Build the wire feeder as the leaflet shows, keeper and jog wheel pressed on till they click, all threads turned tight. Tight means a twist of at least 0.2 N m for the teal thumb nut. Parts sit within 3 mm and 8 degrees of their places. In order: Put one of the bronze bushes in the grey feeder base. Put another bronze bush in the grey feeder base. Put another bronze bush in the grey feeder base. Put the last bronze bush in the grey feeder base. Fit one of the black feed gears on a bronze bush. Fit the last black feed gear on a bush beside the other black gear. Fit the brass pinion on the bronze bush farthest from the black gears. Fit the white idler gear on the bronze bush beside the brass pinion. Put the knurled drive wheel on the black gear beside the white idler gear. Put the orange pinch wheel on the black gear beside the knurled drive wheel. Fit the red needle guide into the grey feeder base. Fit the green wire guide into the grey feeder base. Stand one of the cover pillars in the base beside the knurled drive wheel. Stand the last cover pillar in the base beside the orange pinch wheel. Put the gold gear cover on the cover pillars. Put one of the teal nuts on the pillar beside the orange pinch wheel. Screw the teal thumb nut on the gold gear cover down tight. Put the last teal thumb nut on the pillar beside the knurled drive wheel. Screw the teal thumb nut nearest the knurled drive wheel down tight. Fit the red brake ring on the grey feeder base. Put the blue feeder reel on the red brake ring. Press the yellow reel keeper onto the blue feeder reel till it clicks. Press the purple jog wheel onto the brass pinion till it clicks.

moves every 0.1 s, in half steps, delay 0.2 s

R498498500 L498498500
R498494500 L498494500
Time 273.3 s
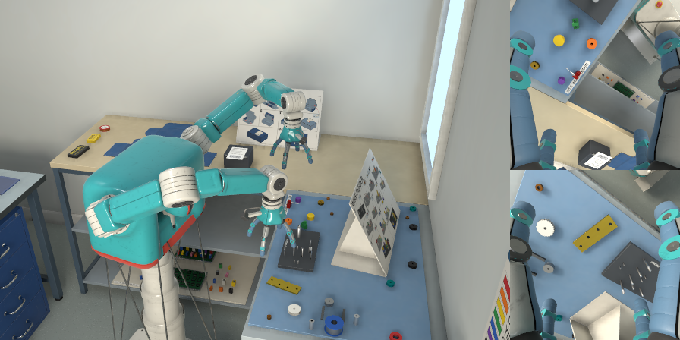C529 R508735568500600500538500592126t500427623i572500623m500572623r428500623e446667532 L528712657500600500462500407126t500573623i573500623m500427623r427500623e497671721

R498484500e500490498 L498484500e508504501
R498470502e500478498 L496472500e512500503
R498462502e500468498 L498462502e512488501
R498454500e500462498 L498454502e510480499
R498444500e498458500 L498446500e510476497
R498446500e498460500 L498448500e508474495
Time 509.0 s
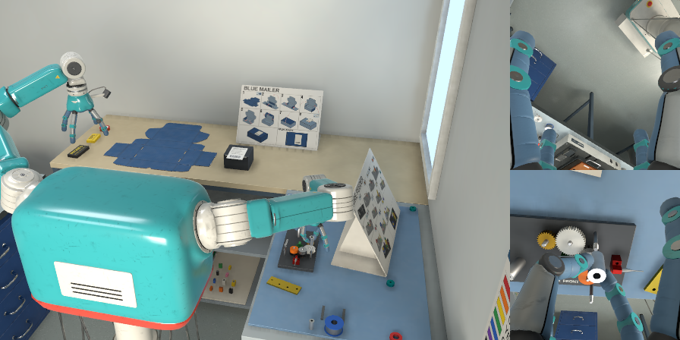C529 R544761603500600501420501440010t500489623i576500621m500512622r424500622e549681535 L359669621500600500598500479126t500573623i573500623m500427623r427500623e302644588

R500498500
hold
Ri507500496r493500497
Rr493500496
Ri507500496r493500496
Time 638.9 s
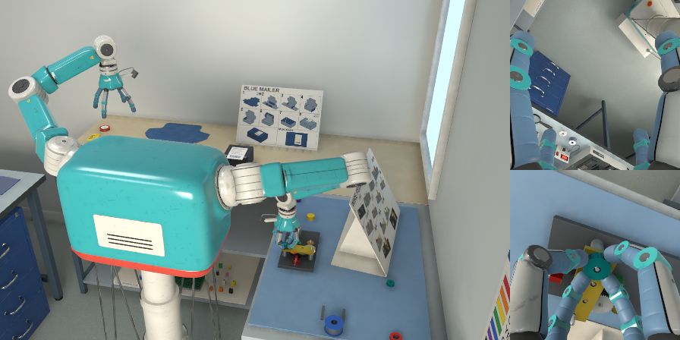C529 R523771608500600500544500590023t500482620i520500623m500518622r485500622e565673569 L371668668500600500597500477126t500573623i573500623m500427623r427500623e313644637

R495498497499476502500
Ri496500498m500493497
hold
hold
R497496496500502500500t500502500i491500497m500491497r508500497
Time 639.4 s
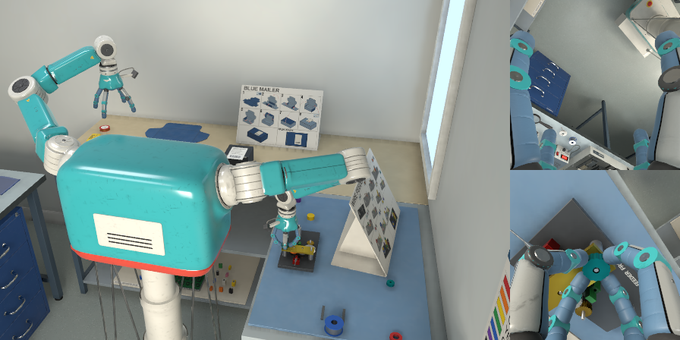C529 R522771609500600500513500599022t500482621i519500622m500518622r484500622e565673570 L371669668500600500597500477126t500573623i573500623m500427623r427500623e313644637

Rt500509496i482500491m500482490r518500490
R497498496500504500500t500515492i474500485m500474484r525500484
Rr525500484
R498496495500504500500
R498496495500512500500
R497496496500550500500t500513493
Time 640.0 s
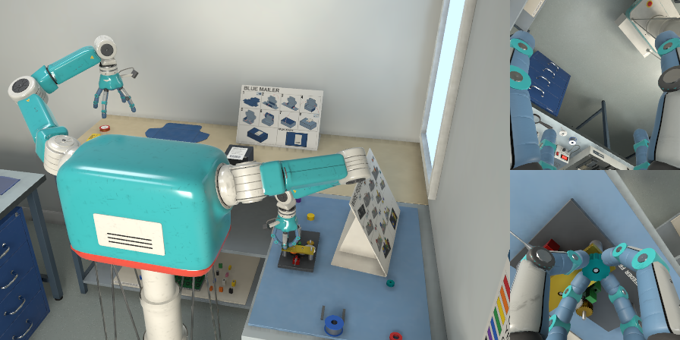C529 R522771609500600500515500599020t500484620i518500622m500517622r485500621e565673570 L371669668500600500597500477126t500573623i573500623m500427623r427500623e313644637

R497496496498588499500e503506495
R497496496498606499500
R496496498500612500500
R497498496500612500500
R496498498500610500500t500514492i474500484m500477486r523500485
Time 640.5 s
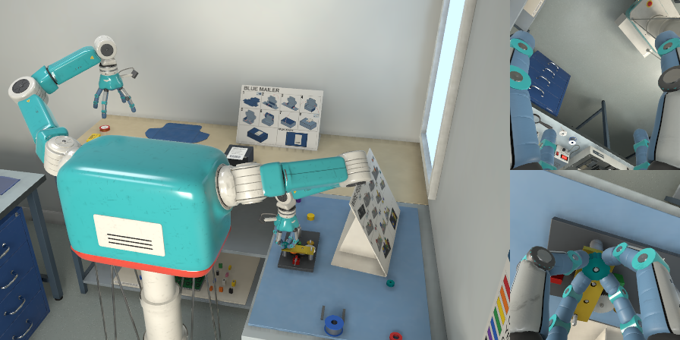C529 R523771608500600500579500562019t500483621i519500622m500516621r486500621e565675568 L371669668500600500597500477126t500573623i573500623m500427623r427500623e314645637

R496496500498612499500e501514494
R496496498498612499500
R495498502500612500500m500480488r521500487
R497498501500612500500
R497496501501610498500e501510494
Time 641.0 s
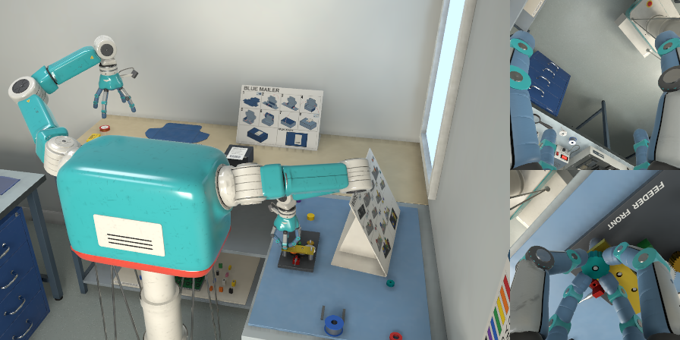C529 R522771608500600499590500456019t500482621i519500622m500514621r487500621e566679564 L371669668500600500597500477126t500573623i573500623m500427623r427500623e314645637

R499496502501612498500t500516491i473499484r521499487
R499498502500610500500i474499484r522499486
R501498503500610500500
R502498501498608499500i474499484r522499486
R502498501499610497500i475499485r523499486e498514495
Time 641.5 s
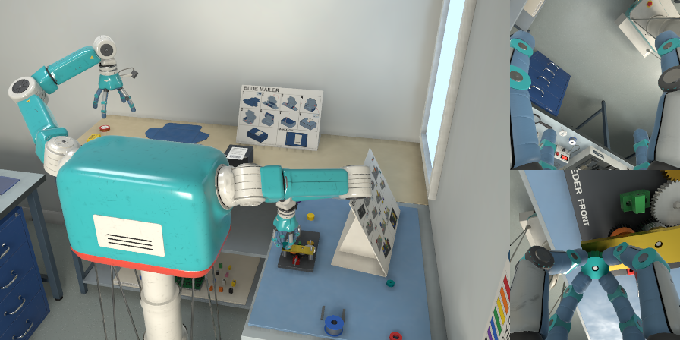C529 R522771608499600500519500402020t500482621i518500622m500515621r486500621e566683562 L371669668500600500597500477126t500573623i573500623m500427623r427500623e314645637

R504498500499610497500i474498484m501481488r521498486
R503498499498610499500t500517491i475498485r523498485
R505498498498610499500t500517491i475498485m501481488r523498485e500512491
R504498497498612499500t500517490i476498485m501480488r523498485
R502498496499610497500i476498486r524498485
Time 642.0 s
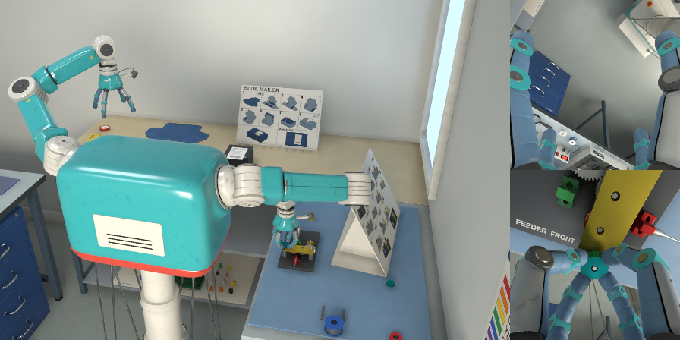C529 R522771608500600500426500433020t500482621i517500622m500515621r485500622e566687559 L371669668500600500597500477126t500573623i573500623m500427623r427500623e314645637

R505498496499602497500i476497486r524497485
R502498496500564500500t500516491i477497486r525497484
Ri477497486m500478487r525497484
Ri477497486m500479487r525497484
R503498495498502499500i477497486r525497484
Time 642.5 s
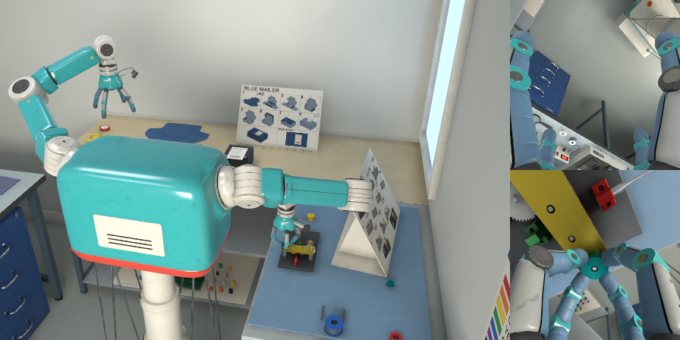C529 R522771609500600500400500495020t500482621i517500622m500515621r485500622e566690557 L371669668500600500597500477126t500573623i573500623m500427623r427500623e314645637

Ri477497486r525497484
Ri477497486r525497484
R501498494500504500500i477496486r525497484
R501498494500524500500i477496486r525496484
R503498495500544500500i477496486r525496484e499502497
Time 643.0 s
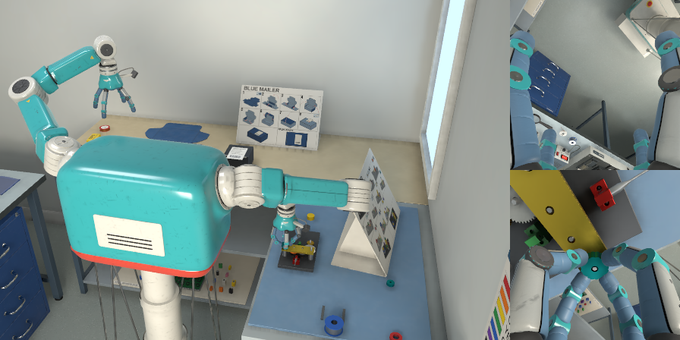C529 R522771609500600500400500497020t500482621i517500622m500515621r484500622e566690557 L371669668500600500597500477126t500573623i573500623m500427623r427500623e314645637

R501498494498552499500i477496486r525496483
R500498496498552499500i477496486r525496483
R500500496498534499500i478496487r525496484
Ri477496487r525496484
Ri477496487m499478487r525496484
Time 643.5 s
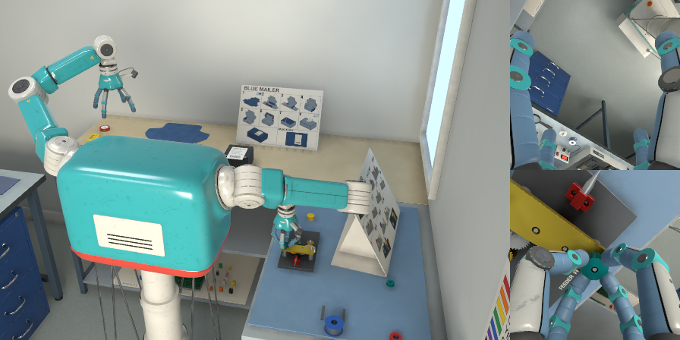C529 R522771609500600500407500536020t500483621i517500621m500516622r484500622e566691556 L371669668500600500597500477126t500573623i573500623m500427623r427500623e314645637

R500498496500502500500t500516490i477496486m499478487r525496483
Rt500513493i482498490m499483491r520498488
Rt500504498i494499497m500494497r507499497
Rt500499500i501500500m500501500r499500500
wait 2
R500500496
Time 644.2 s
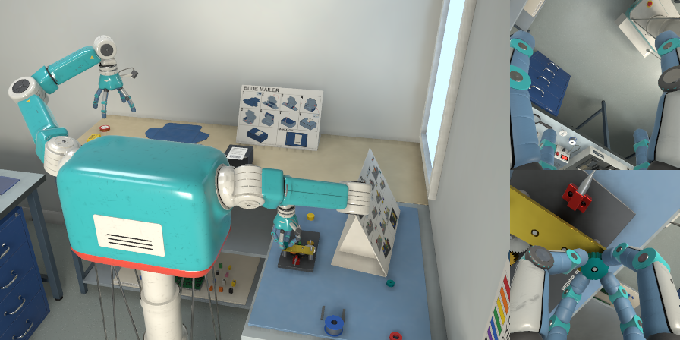C529 R522771609500600500407500537023t500481621i519500622m500517622r482500622e566691556 L371669668500600500597500477126t500573623i573500623m500427623r427500623e314645637

hold
R499498497500492500500
R499498497500456500500m500498499r503500499
R499498497500416500500
R501498498502398501500r504500499e501482512
R501498498502402501500m500497499
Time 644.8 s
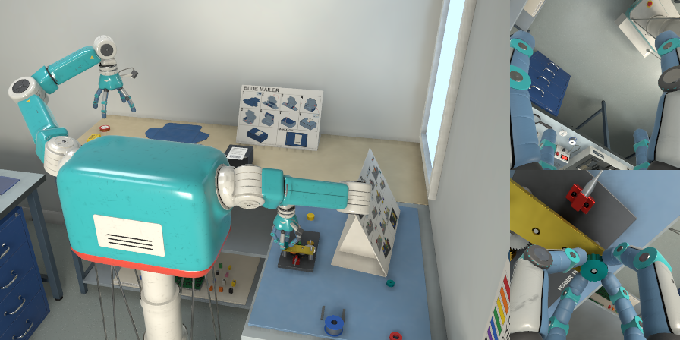C529 R522771608500600500400500505024t500481621i519500622m500518622r481500623e566690557 L371669668500600500597500477126t500573623i573500623m500427623r427500623e314645637

R501498498500430500500r505500498
R504498497500466500500
R503498499500488500500
Rr505500498
R504496497500500500500m500496499
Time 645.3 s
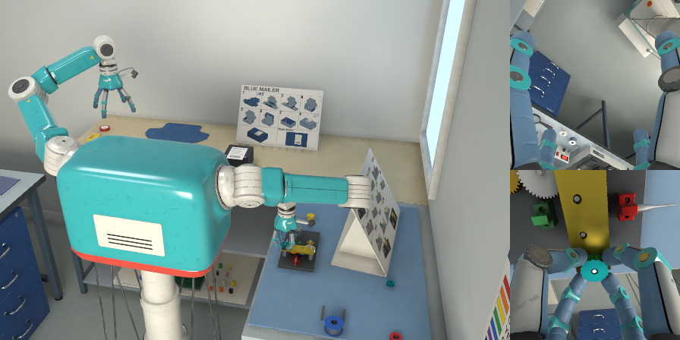C529 R522771608500600500412500453024t500481621i519500622m500518622r482500623e566688559 L371669668500600500597500477126t500573623i573500623m500427623r427500623e314645637

hold
Rm500496498
Rt500499502i499500501m500499500r501500500
Rt500506502i498500501m500501500r499500500
Rm500501501
R501498498500504500500t500504500i496500500
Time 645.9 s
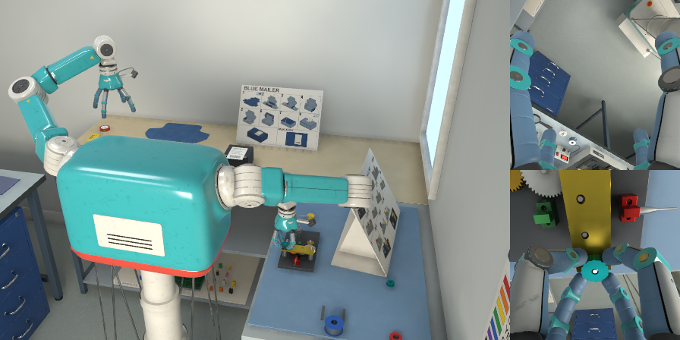C529 R522771608500600500412500452024t500482623i518500623m500519623r481500623e566687558 L371669668500600500597500477126t500573623i573500623m500427623r427500623e314645637

Rt500498500i496500500
R498498499500502500500t500500499i499500500
R498498499500502500500t500513494i485500492m500482492r516500493
R498498499500504500500t500524485i471500479m500468479r531500480
R498498499500508500500t500530478i463500467m500461468r538500469
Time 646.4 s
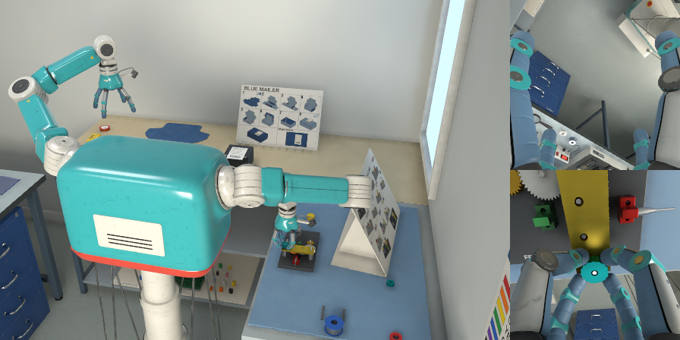C529 R523771608500600500411500454022t500484623i516500623m500519623r481500623e566687558 L371669668500600500597500477126t500573623i573500623m500427623r427500623e314645637

R498496499500532500500t500529479i464500469r537500470
R498496499500560500500m500463470r536500471
R498496499501572498500
R498496499501574498500e500506496
R500496500500574500500
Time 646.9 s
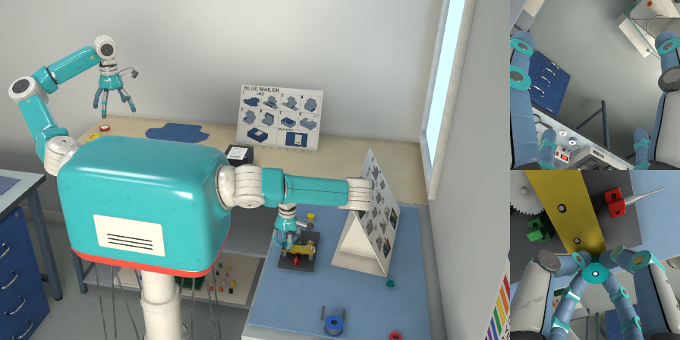C529 R523771608500600500400500491019t500486622i515500622m500518622r483500622e566690557 L371669668500600500597500477126t500573623i573500623m500427623r427500623e314645637

R496494503500570500500i466500471
R496494507500544500500t500524482i469500474m500461469
R498496508502518501500
hold
Ri470501475r539501470
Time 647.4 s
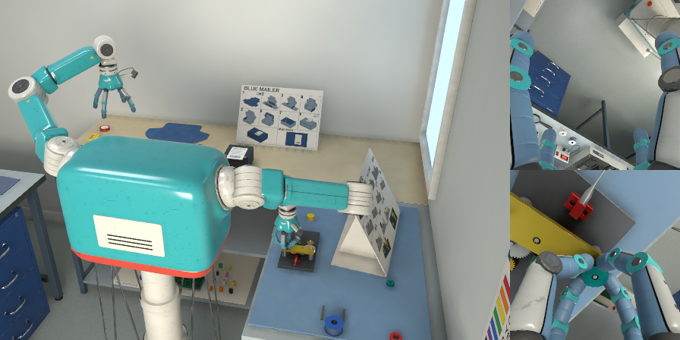C529 R523771607500600499407500536017t500489621i511500620m500520623r480500622e566691556 L371668668500600500597500477126t500573623i573500623m500427623r427500623e314645637

Rt500519487i476501482m500468478r532501479
Rt500507496i491500495m500487495r512500495
R498494508t500499500i501500500m500501500r499500500
Rt500498500i502500500m500502500r498500500
R498496508t500497500i502500500m500502500r497500500
Rt500497499i502500499m500503499r496500500
Rt500491500i507500500m500505500r496500500
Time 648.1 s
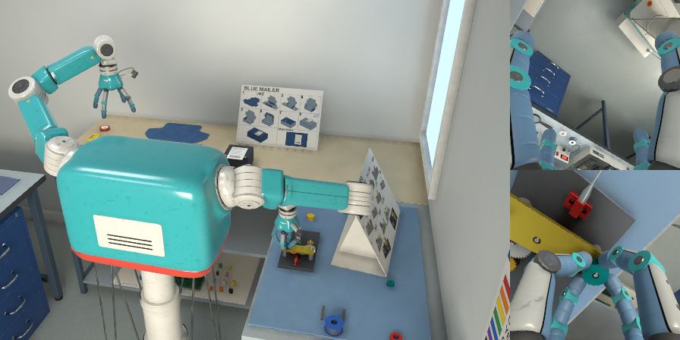C529 R523771608500600500407500537024t500486622i515500622m500522623r479500623e566691556 L371669668500600500597500477126t500573623i573500623m500427623r427500623e314645637

Rt500490501i508500501m500502500r499500501
Rt500493501i509500501
Ri504500501
hold
Ri499500500
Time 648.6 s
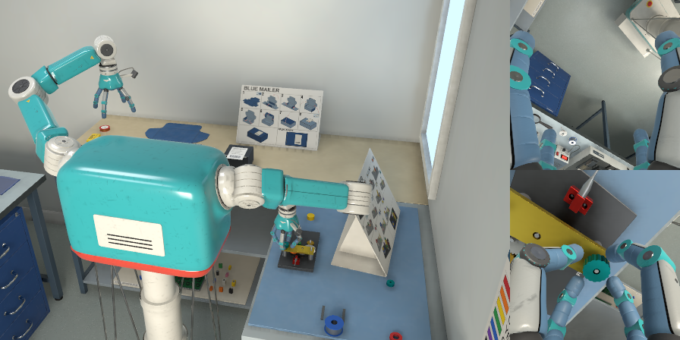C529 R523771608500600500407500538037t500475623i525500623m500525623r475500623e566691556 L371669668500600500597500477126t500573623i573500623m500427623r427500623e314645637

R499496497i499500500
R499484497
R504474497500498500500
R523472487500492500500
R546476472500486500500
R567484458500480500500
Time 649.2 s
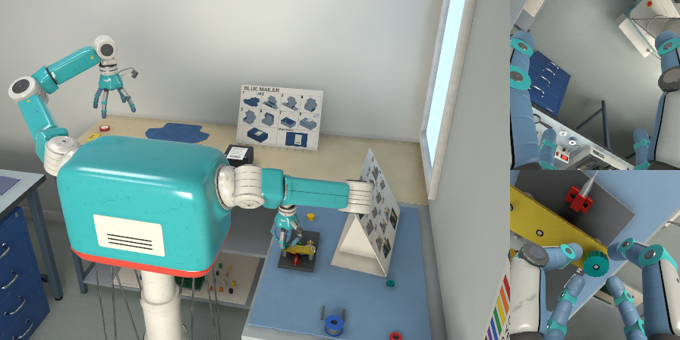C529 R523767608500600500407500536037t500475623i525500623m500525623r476500624e567687554 L371669668500600500597500477126t500573623i573500623m500427623r427500623e314645637

R580494449500474500500
R587498446500472500500
R586500448500472500500
R584504447500470500500
R583506444500468500500
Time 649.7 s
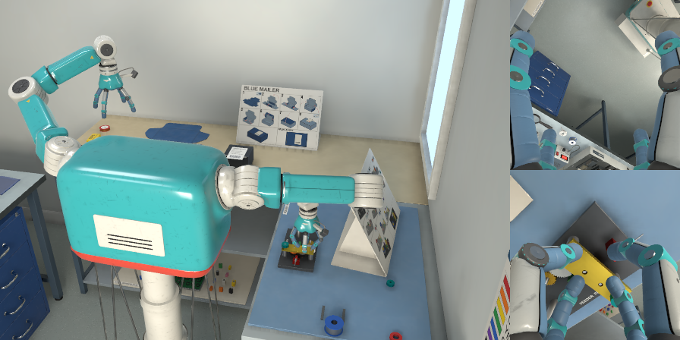C529 R546765594500600500401500512037t500475623i525500623m500525623r476500624e570672538 L371669668500600500597500477126t500573623i573500623m500427623r427500623e314645637

R582506441500464500500
R580508442500462500500
R580512440501460498500
R580516440501458498500
R583516448500452500500
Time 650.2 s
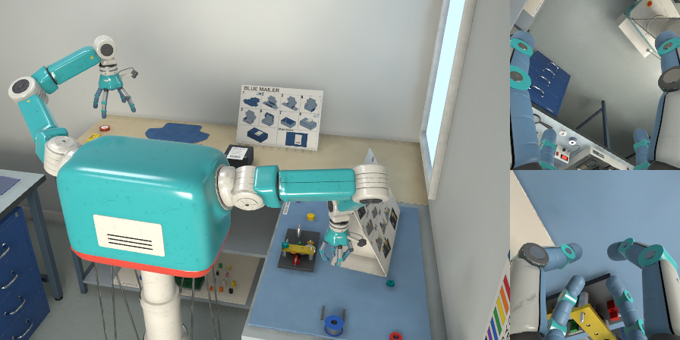C529 R569768579500600500402500478037t500475623i525500623m500525623r476500624e569662529 L371669668500600500597500477126t500573623i573500623m500427623r427500623e314645637

R590514461500448500500
R595514477500442500500
R596512493500442500500
R589510503500446500500e505536521
R575508507500452500500
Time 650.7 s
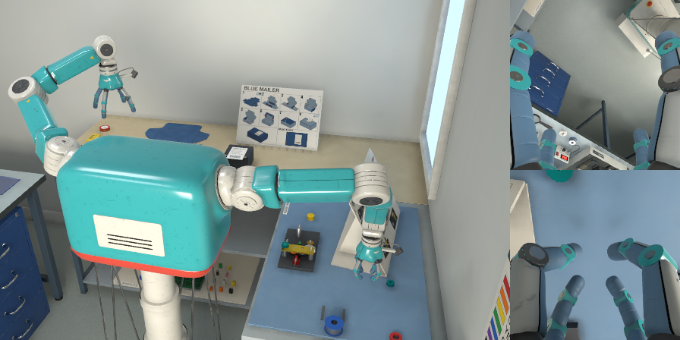C529 R594773570500600500425499434037t500475623i525500623m500525623r476500624e569666528 L371669668500600500597500477126t500573623i573500623m500427623r427500623e314645637

R558504510501462498500
R542502506501472498500
R523500503501484498500
hold
hold
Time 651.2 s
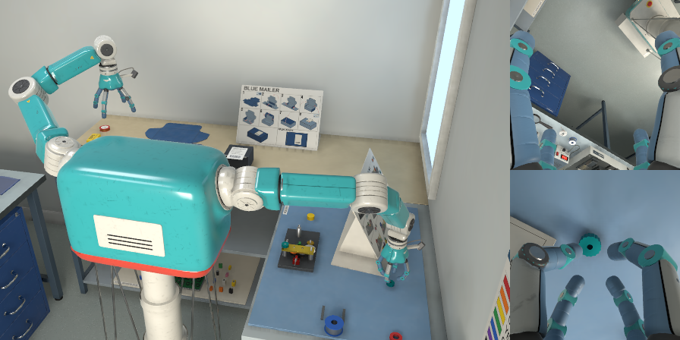C529 R608775572500600500448500414037t500475623i525500623m500525623r476500624e570674533 L371669668500600500597500477126t500573623i573500623m500427623r427500623e314645637

hold
R498506504t500502500i499500500m500498500r501500499
R496518507t500504499i493500498m500493498r508500497
R496526507t500501500i499500500m500498500r501500499
R497528505t500504498i493500497m500492497r508500497
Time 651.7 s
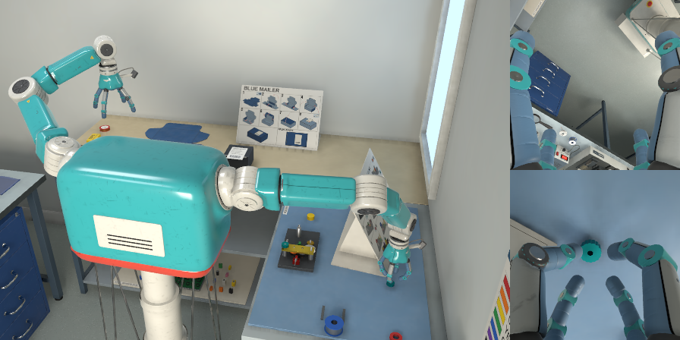C529 R608776573500600500449500414035t500476623i524500623m500524623r477500623e570675534 L371669668500600500597500477126t500573623i573500623m500427623r427500623e314645637

R496524503t500499501i502500501m500502501r497500501
R498516499
R499510497
R501506498
hold
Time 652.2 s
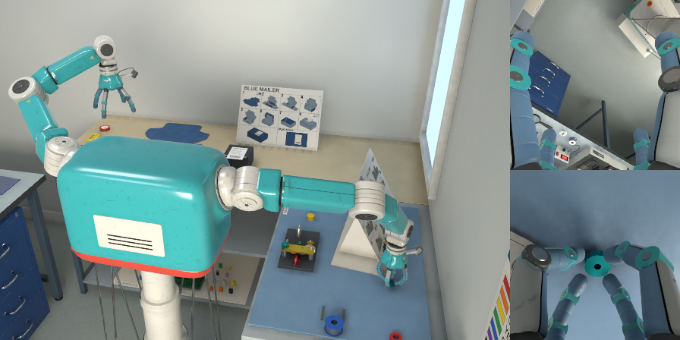C529 R607783574500600500448500414032t500477623i522500623m500522623r478500622e569681535 L371669668500600500597500477126t500573623i573500623m500427623r427500623e314645637

hold
hold
Rt500505500i496500500m500495500r504500500
hold
Rt500505500i495500500m500495500r504500500
Rt500505500i495500500m500495500r504500500
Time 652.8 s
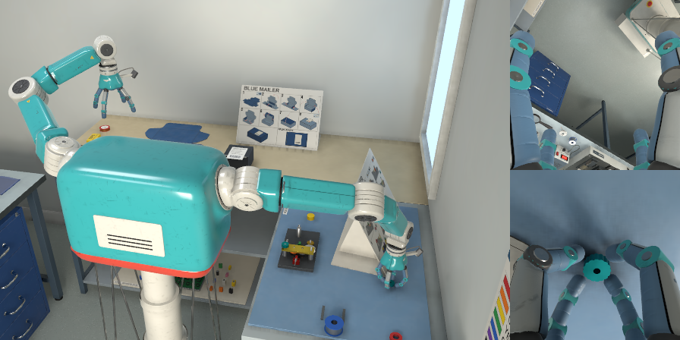C529 R608784574500600500448500414027t500480623i521500623m500520623r479500623e569681536 L371669668500600500597500477126t500573623i573500623m500427623r427500623e314645637

Ri495500500m500495500r504500500
Rt500500499i500500499m500499500r504500501
Rt500505497i493500496m500492496r505500497
Rt500509495i487500494m500486493r511500494
hold
Ri489500495m500488494
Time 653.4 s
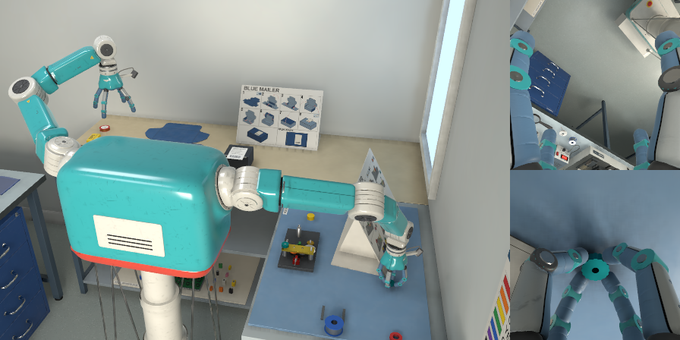C529 R608784574500600500448500414022t500483623i518500623m500517624r483500623e569681536 L371669668500600500597500477126t500573623i573500623m500427623r427500623e314645637

R498494499t500508497i489500495
R498486499
R495474497500492500500
R485460494500482500500
R469448491499468502500
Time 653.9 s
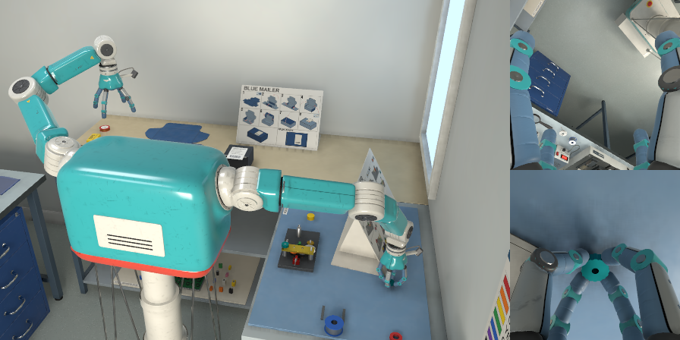C529 R607782574500600500449500414021t500483623i517500623m500517623r483500622e570678535 L371669668500600500597500477126t500573623i573500623m500427623r427500623e314645637

R456434489499452502500
R446424488500440500500
R439416487502434501500
R436412485501432503500t500510495i486500493m500486493r512500494
R434412484499430502500t500511495i485500493m500484492r513500493
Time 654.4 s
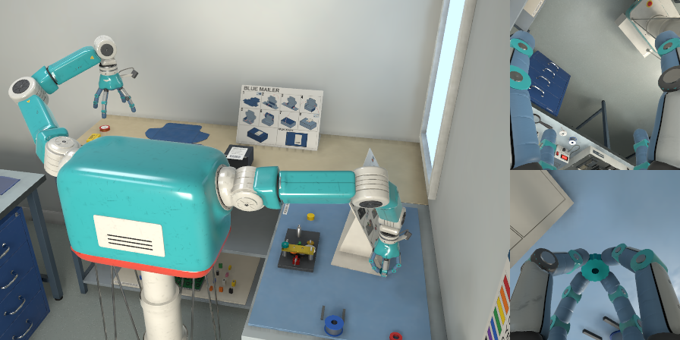C529 R596765571501600500489500401021t500483623i517500623m500517623r483500622e568658527 L371669668500600500597500477126t500573623i573500623m500427623r427500623e314645637

R436414485499430502500t500512494i484500492r514500492
R437414487499428502500m500483491r514500493
R432426496501428503500
R428446512501426503500
R429480533499428502500
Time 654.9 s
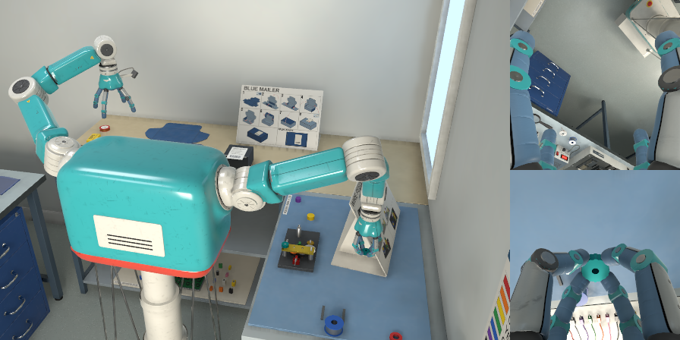C529 R579742568501600500554499416020t500483623i517500623m500517623r484500622e558635520 L371669668500600500597500477126t500573623i573500623m500427623r427500623e314645637

R430514552499432502500
R435538565501436503500t500509496i487500494m501486493r511500495
R440550572501436503500t500508496i489499495m501488494r509499496
R446556573502434501500m501488494
R452558572502430501500m501488494
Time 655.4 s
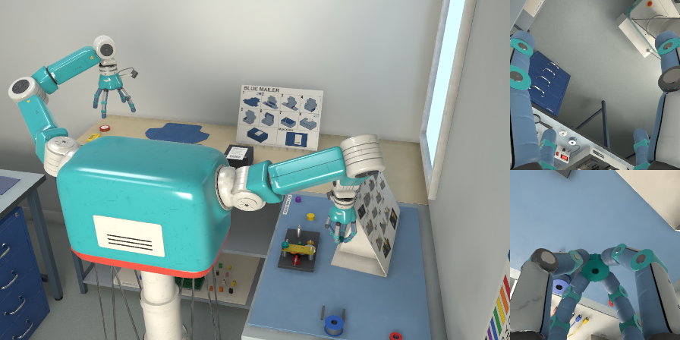C529 R560743580500600500594500467020t500483623i517500623m500517623r484500622e564647525 L371669668500600500597500477126t500573623i573500623m500427623r427500623e314645637

R457556570500432500500m501488494e524606558
R462550561501440498500e513586558
R467542551503448499500
R477530535502462501500
R486518522500476500500
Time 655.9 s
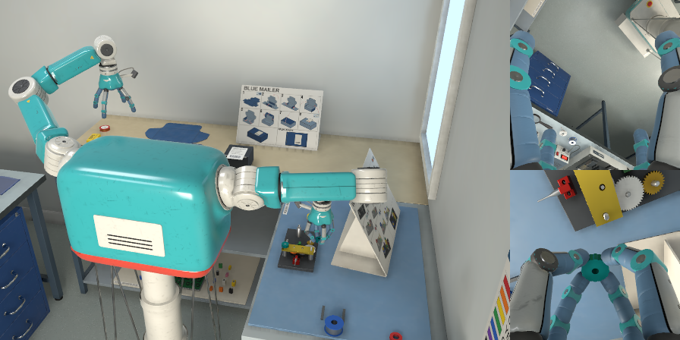C529 R548759599500600500596500528020t500483623i517500623m500517623r483500622e570673539 L371669668500600500597500477126t500573623i573500623m500427623r427500623e314645637

R493506510
hold
hold
hold
R499508497
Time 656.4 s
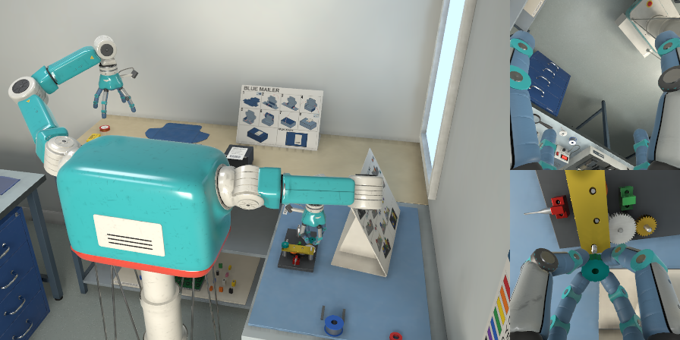C529 R545762604500600500591500542020t500483623i517500623m500517623r483500622e570678543 L371669668500600500597500477126t500573623i573500623m500427623r427500623e314645637

R499516497
R499518497500498500500
R499516497
R499512497
R501508498
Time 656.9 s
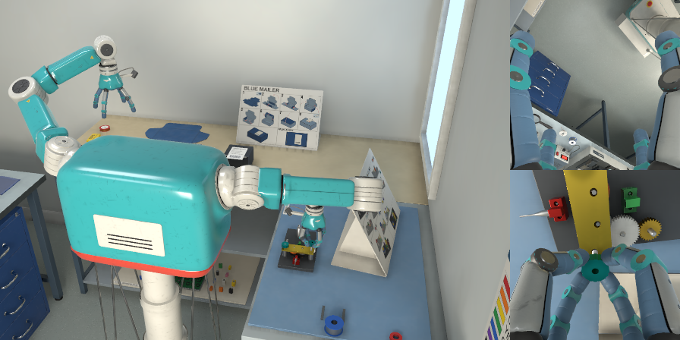C529 R545767603500600500590500543020t500483623i517500623m500517623r483500622e570680543 L371669668500600500597500477126t500573623i573500623m500427623r427500623e314645637

R501508498
R499510497
R499510497
R501506498i489499495m501488495r509499496
hold
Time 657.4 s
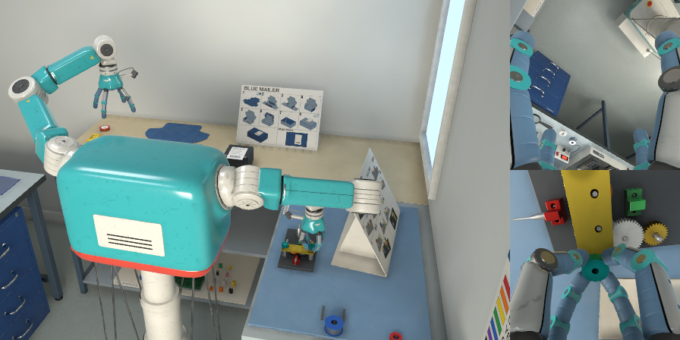C529 R545770603500600500590500543020t500483623i517500623m500517623r483500622e569682544 L371669668500600500597500477126t500573623i573500623m500427623r427500623e314645637

Rt500509496i487499494m501487494r511499495
R501500498t500510495i485499493m501485492r512499494
Rt500512494i484499492m501483491r514499493
R501498498500508500500i484499492m501484492r514499493
R501498498500546500500i484499492m501484492r514499493
R501498498500588500500i484499492m501484492r514499493
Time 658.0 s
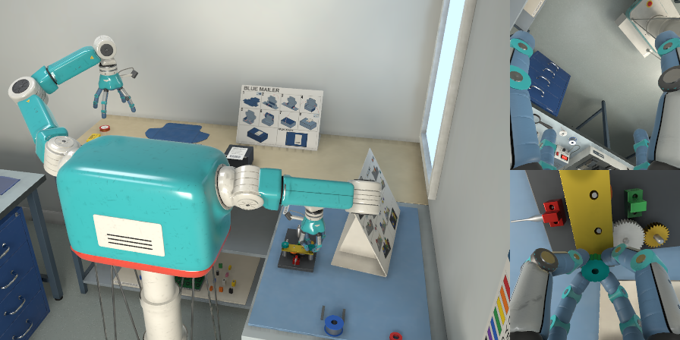C529 R545770603500600500593500536020t500483623i517500623m500517623r484500622e569683544 L371669668500600500597500477126t500573623i573500623m500427623r427500623e314645637

R501498498500606500500i484499492m501484492r514499493
R501498498498610499500t500508496i489499495m501489495r509499496
R501498498498610499500i489499495m501489495r509499496
R501498498499608497500t500509496i487499494m501487494r511499495
R501498498501608498500t500511495i486499493m502486493r513499494
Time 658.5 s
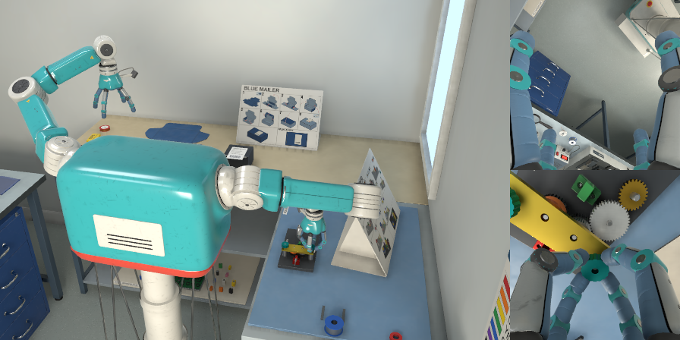C529 R545770603500600500586500449021t500483623i517500623m500517623r483500622e569685542 L371669668500600500597500477126t500573623i573500623m500427623r427500623e314645637

R501498498500610500500t500512494i484499492m501484492r514499493
R501498498500610500500i485499492m501484492r514499493
R501498498498610499500i485499492m501484492r514499492
R501498498498608499500i485499493m501484493r515499493
R501498498500610500500i485498493m501484493r515498493e497508496
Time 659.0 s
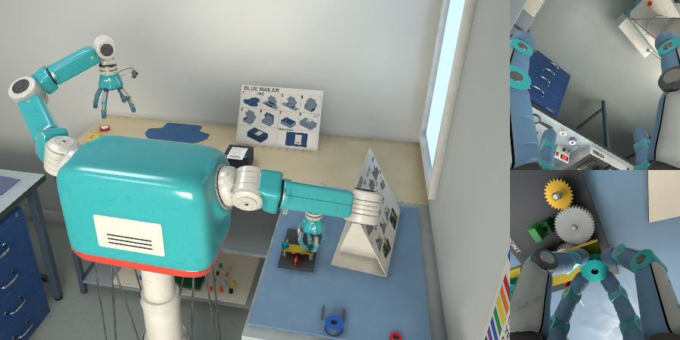C529 R545770603500600500490500401020t500483623i517500622m500517623r483500622e568689540 L371669668500600500597500477126t500573623i573500623m500427623r427500623e314645637

R501498498501608498500i485498493m501484492r514498493
R501498498498610499500i485498493m501484492r515498493
R501498498498610499500i485498493m501484492r515498493
R501498498500610500500i485498493m501484492r515498493
R501498498500608500500i485498492m501483491r515498492
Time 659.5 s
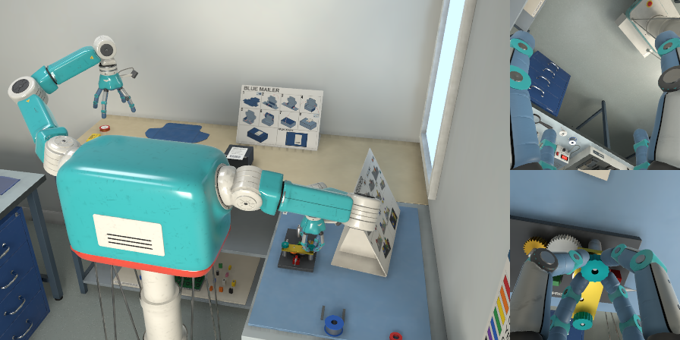C529 R545770603500600500414500449020t500483623i517500623m500517623r483500622e567692539 L371669668500600500597500477126t500573623i573500623m500427623r427500623e314645637

R501498498498608499500t500511495i485498492m501483491r515498492
R501498498498610499500i485498492m501483491r515498492
R501498498501610498500i485498493m501483492r515498493
R501498498501608498500i485498492m501483491r514498493
R500498500500602500500i485498492m501483491r514498493
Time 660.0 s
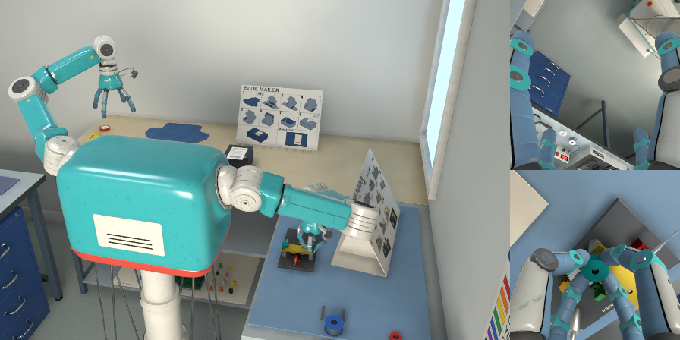C529 R545770603500600500412500548020t500484623i517500623m500517623r483500622e566697536 L371669668500600500597500477126t500573623i573500623m500427623r427500623e314645637

R500498500500562500500i485498492m501483491r514498493e496510498
R501498498500522500500t500509496i487498494m501486493r512498495
Ri488498495m501488494r510498495
Rt500508496i489498495m501488494r509498495
Rt500507497i491499496m501490495r508499496
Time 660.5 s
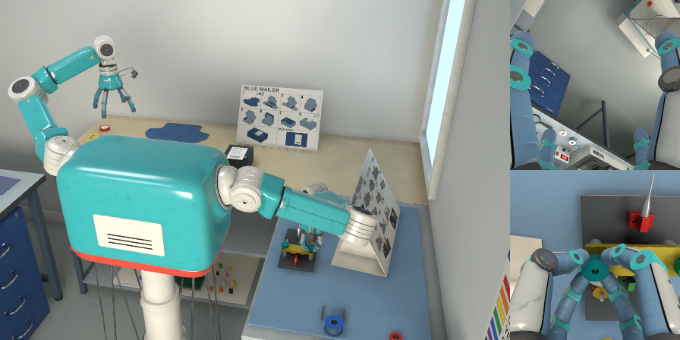C529 R545770603500600500445500584021t500483623i517500623m500517623r483500622e565700535 L371669668500600500597500477126t500573623i573500623m500427623r427500623e314645637

Rt500502499i497500499m500496499r503500499
R500498500500498500500t500499500i501500500m500501500r499500500
Rt500498500i502500500m500502500r498500500
R498498499500490500500t500497500i503500500m500503500r497500500
R498498499500452500500t500497500m500503500r497500500
R501498498500412500500
R501498498500394500500m500502500
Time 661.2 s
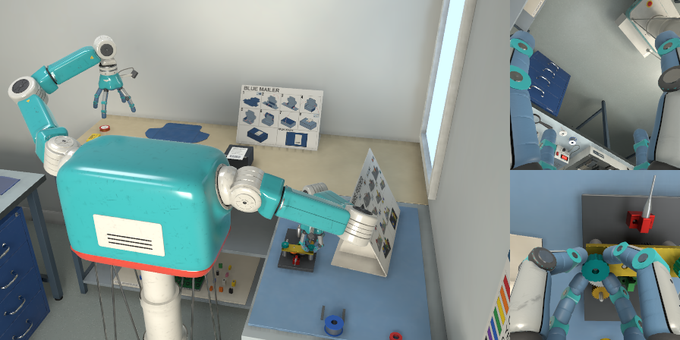C529 R545770603500600500439500579026t500480623i520500623m500520623r481500622e565699536 L371669668500600500597500477126t500573623i573500623m500427623r427500623e314645637

R498498499502390501500t500499500i501500500r499500501
R498496499502392501500r499500501
R499496497500392500500
R499498497500392500500
R498498499499390502500
